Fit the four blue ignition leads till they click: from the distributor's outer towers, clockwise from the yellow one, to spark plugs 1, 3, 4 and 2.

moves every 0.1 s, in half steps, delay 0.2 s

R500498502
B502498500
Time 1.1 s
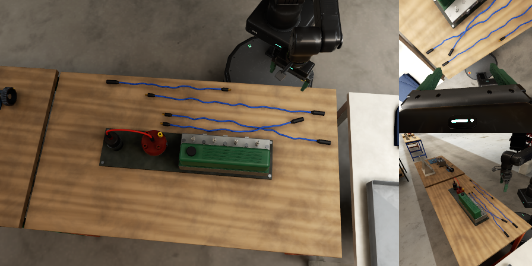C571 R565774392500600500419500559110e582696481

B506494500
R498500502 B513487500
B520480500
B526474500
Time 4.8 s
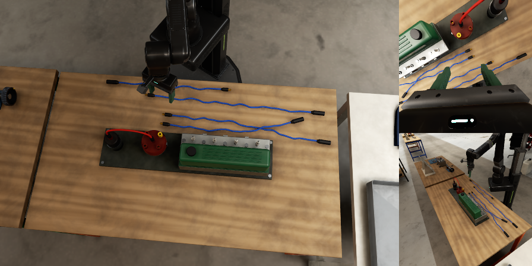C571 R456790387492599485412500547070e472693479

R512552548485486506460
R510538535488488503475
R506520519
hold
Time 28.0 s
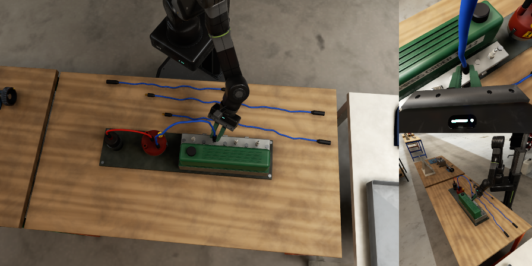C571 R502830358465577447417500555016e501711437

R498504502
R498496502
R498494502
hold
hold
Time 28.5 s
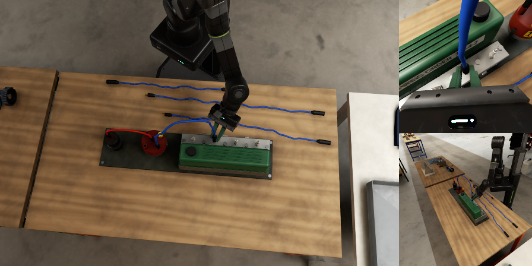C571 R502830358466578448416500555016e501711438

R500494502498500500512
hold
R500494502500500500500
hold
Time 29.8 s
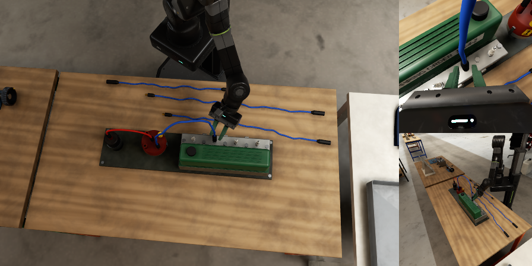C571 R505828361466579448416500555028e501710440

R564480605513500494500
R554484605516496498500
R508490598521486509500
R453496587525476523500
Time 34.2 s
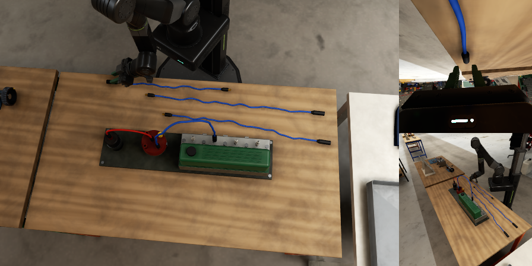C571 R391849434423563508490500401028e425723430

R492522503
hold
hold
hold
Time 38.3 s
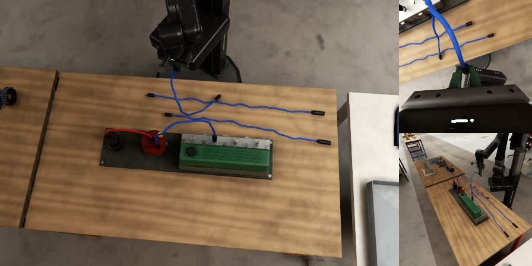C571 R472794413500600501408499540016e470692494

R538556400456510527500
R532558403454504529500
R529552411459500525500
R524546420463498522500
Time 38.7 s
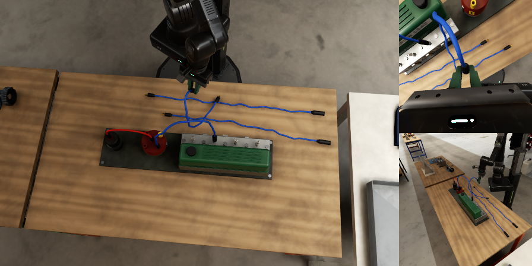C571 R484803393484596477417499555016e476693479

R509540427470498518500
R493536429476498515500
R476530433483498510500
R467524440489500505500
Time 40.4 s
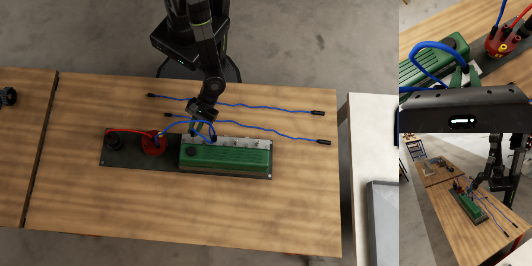C571 R481820360464576446417500555016e487703445

R498506500496500500500
R498512500
R498516502
R500516502
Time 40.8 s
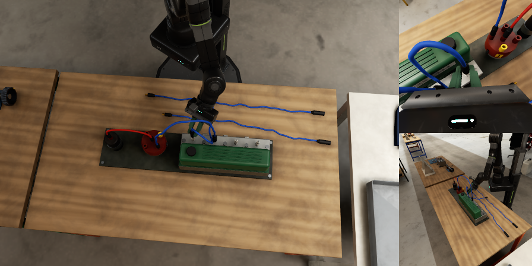C571 R481821360464575445417501555016e487704444

R500518502
R500520502
R498522502
R498524502
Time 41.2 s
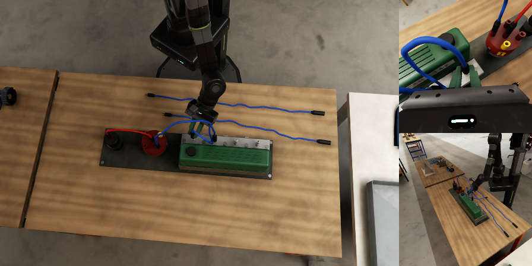C571 R481825360464575445417501555016e488705441

R498526502
R498530502
R498522502
R498516502
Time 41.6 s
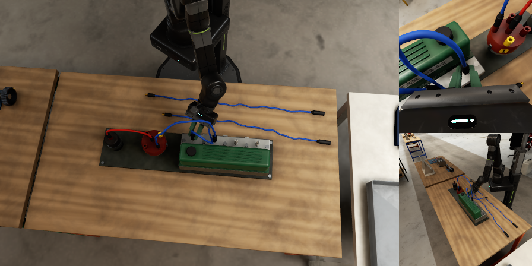C571 R481829360464575444417501555016e488707437

hold
hold
R498504502
R498496502
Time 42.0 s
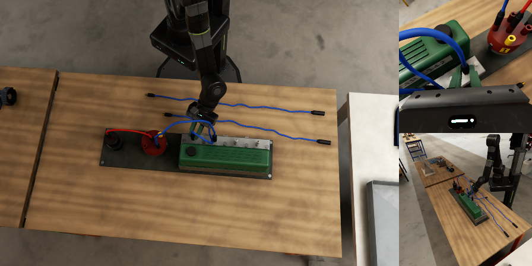C571 R481830360464575444417501555016e488708436

hold
hold
R500494502498500500512
hold
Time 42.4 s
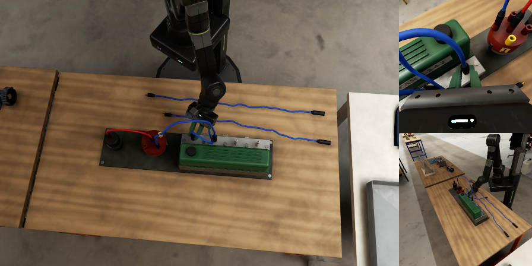C571 R481830360464576445417501555016e488708437

hold
hold
hold
hold
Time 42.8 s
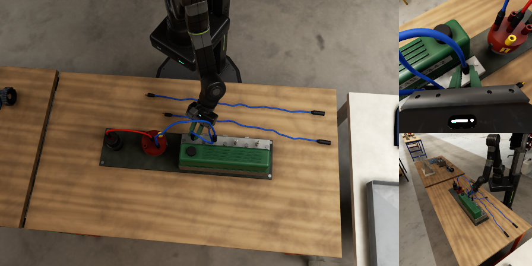C571 R481829360465575445417501555026e488708437

hold
R498500502
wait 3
R515488526
R534476555502500498500
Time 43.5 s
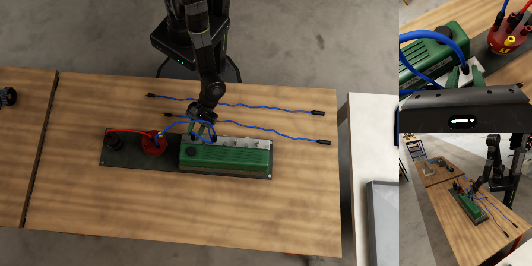C571 R481829360464575444417501555028e488708437

R553472581506500497500
R561478594509500493500
R566482601513500492500
R564484601517498490500
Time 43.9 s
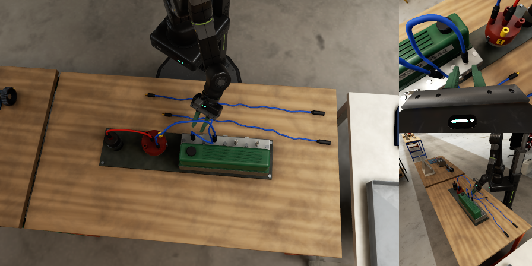C571 R490825372466577447416501555028e492702450

R554492589526494485500
R539502573533490480500
R520510547537488478500
R507514527541486479500
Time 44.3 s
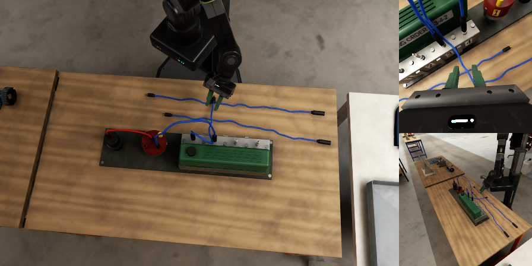C571 R501822390473585455415501553028e492698462

R500516518545484479500
R498514520545484477500
R498514520547484478500
R497514522551482480500
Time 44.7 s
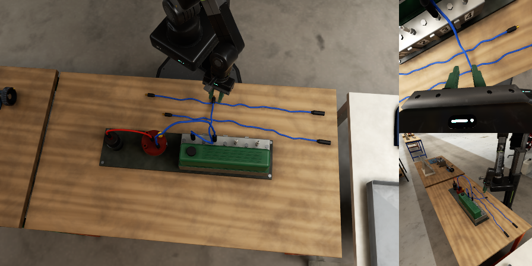C571 R504825398493598484410500543028e489697463

R497512522553482482500
R495510522551482482500
R491510521550482484500
R491514521552482486500
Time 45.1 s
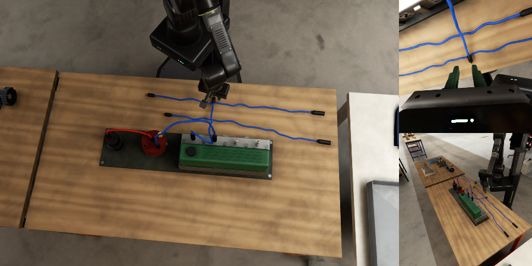C571 R504828402506599516406500533028e489700453

R491532521552484490500
R492552519549486492500
R494562513537492492500
R497558508523498495500
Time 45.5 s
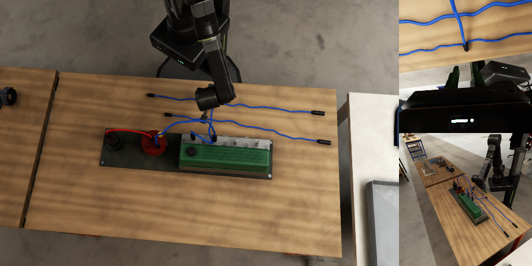C571 R503832406511585552402500521028e491710435

R499536506510500499500
hold
hold
R498498502
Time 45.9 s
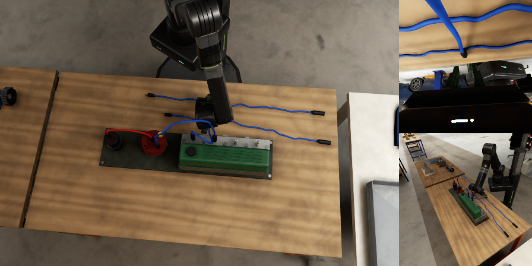C571 R502843408512572568401500517028e494722419

R498502502500500500500
R501516506502500498500
R505532511504500499500
R504538513
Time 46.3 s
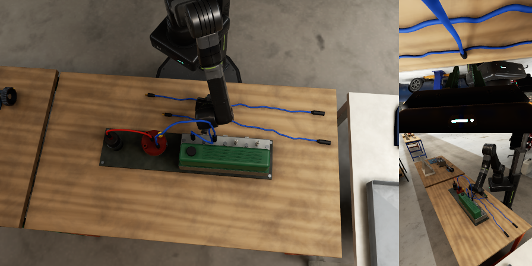C571 R502844408512573568401500517028e494722419

R503534512
R501530512
R501528512
R501518508
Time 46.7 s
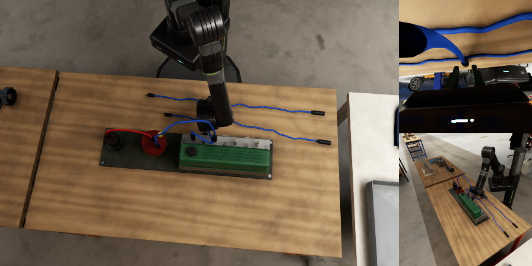C571 R503851410512571569401500517028e497727415

hold
hold
hold
R500500500500500500472
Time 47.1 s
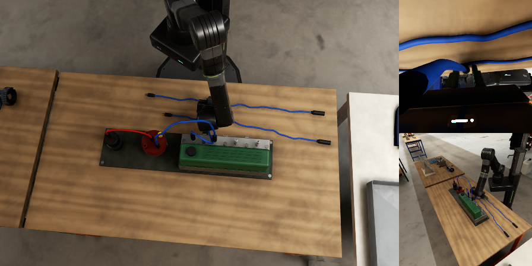C571 R503855411512571569401500517028e498730413

hold
hold
hold
hold
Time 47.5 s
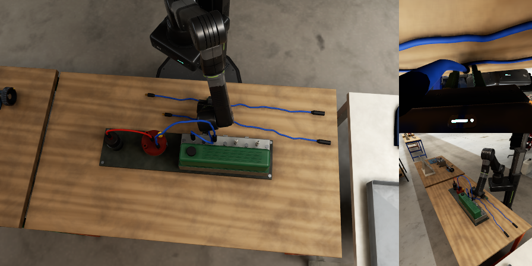C571 R503855411512571570401500517028e498730413

hold
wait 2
R496466501494498501500
R490432501488494503500
R471412503480482502500
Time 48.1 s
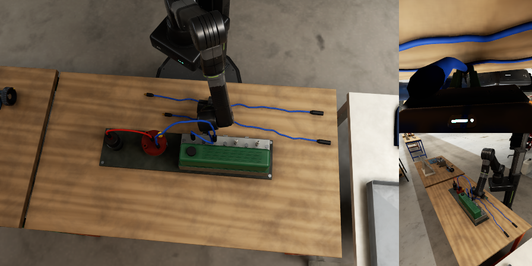C571 R503854411512571569401500517014e498730413

R451410502473468503500
R436410500470454500500
R426410499468446498500
R422410498468444496500
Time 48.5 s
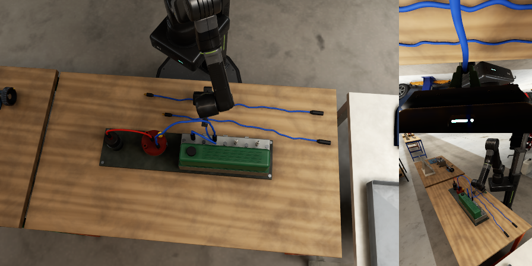C571 R494834411498584555400501495014e491710434

R424410497469444492500
R424408497469442488500
R424408493469440486500
R428416479474438485500
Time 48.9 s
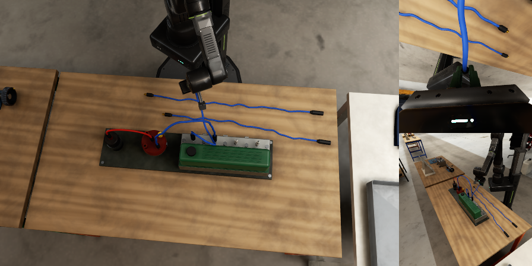C571 R480817410487593534408501460014e484699454

R432428459480436483500
R434446429486432484500
R437462408490428487500
R440470398492426487500
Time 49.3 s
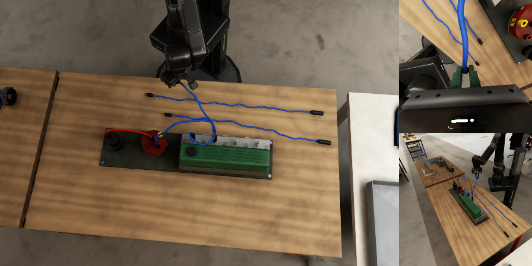C571 R465800404489599510436501423014e474693475

R442470396494426487500
R440470398496426487500
R440472400498426486500
R440476400500430482500
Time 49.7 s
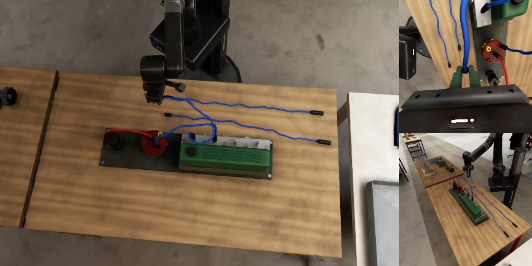C571 R452793382496600501486501401014e471695466

R440484402502436480500
R441500406507450475500
R448522415512464469500
R467558444517474462500
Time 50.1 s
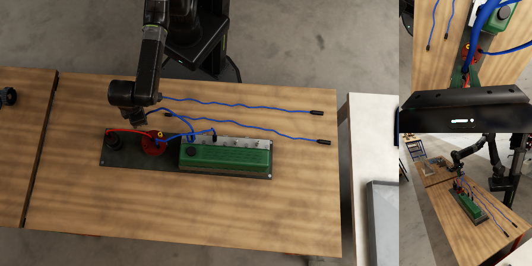C571 R439789361509599504534501406014e464702445

R489588474521482456500
R508602499524488455500
R515602510523490459500
R511586509518494470500
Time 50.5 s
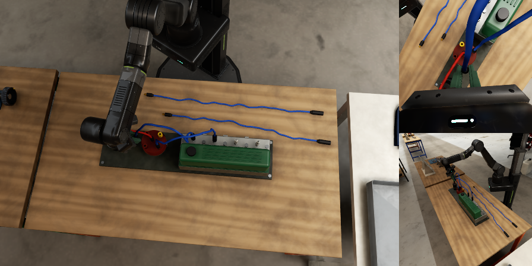C571 R433803350535591521551501414014e452720421

R505564507510498481500
R503532506505500493500
R501510504
hold
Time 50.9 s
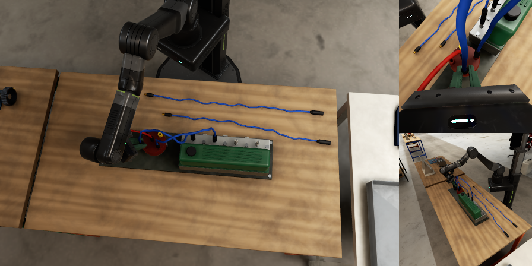C571 R435820351551579533554500416014e445734409

hold
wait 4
R500500500
R502504500498502498500
R502510500
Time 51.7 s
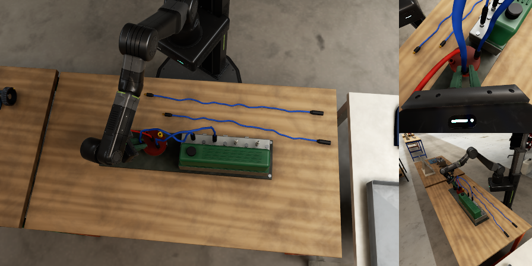C571 R435820351551579533554500416014e445735408

R500512502
R500514502
R500516502
R500518502
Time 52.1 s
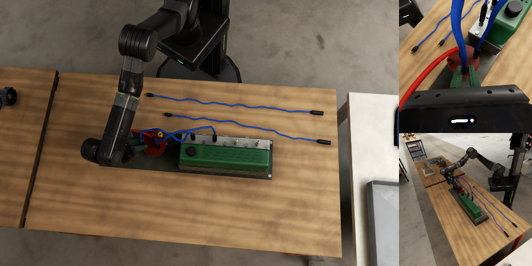C571 R435823351552579532553499415014e444736407

R500522502
hold
hold
hold
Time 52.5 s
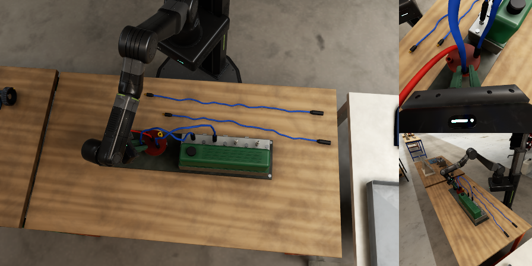C571 R435824351553579532554499416014e444737406

R500506502
R500496502
R500494502
hold
hold
